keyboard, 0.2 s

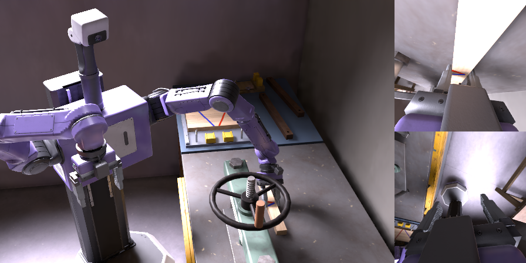R -257 737 800, 0 100 0, -80 0 -60, 94. L 271 1172 1196, 7 82 -57, 99 0 13, 38. Base. Camera 1197, -1 57 82, 100 1 0

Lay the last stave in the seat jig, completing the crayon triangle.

L> r2 x11
